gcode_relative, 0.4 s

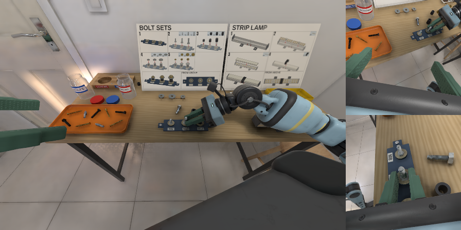R 476 -182 827, 28 78 -57, 94 -34 0, 19. L 428 145 1025, 43 -64 -64, -81 -58 3, 110. Base. Head -20 48. Camera 226 -27 1177, 63 -23 -74, -34 -94 0

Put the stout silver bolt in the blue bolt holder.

T1 G91 G1 X0.1 Y-0.1 Z11.2 A0.0 B0.0 C0.0 S30.1
